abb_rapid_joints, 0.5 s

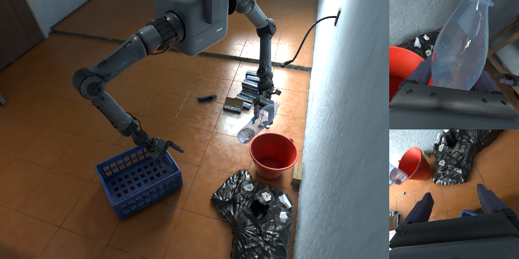R joints -42 82 -43 106 34 9 -106, 222 -400 332, 65 39 -65, 24 -92 -31, 94. L joints 9 47 -64 102 5 8 -117, 405 60 389, 54 -80 -26, -62 -60 51, 80. Torso joints 23. Base. Camera 858 -850 1398, -49 46 -74, 72 70 -5
T_ROB_R: MoveAbsJ [-42.1,81.7,-43.5,106.2,34.2,9.2,-106.1], vmax, fine, tool0;
T_ROB_R: g_MoveTo 94.0;
T_ROB_L: MoveAbsJ [9.4,46.9,-63.8,101.7,5.3,8.4,-117.0], vmax, fine, tool0;
T_ROB_L: g_MoveTo 80.4;
Set_torso [22.9];
Set_base [0.0,0.0,0.0];

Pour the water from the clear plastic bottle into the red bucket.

T_ROB_R: MoveAbsJ [-42.0,81.5,-43.4,106.3,34.0,9.1,-106.3], vmax, fine, tool0;
T_ROB_L: MoveAbsJ [8.4,35.1,-65.4,92.6,2.0,13.6,-108.6], vmax, fine, tool0;
T_ROB_L: g_MoveTo 76.5;
Set_base [-0.1,0.1,0.0];
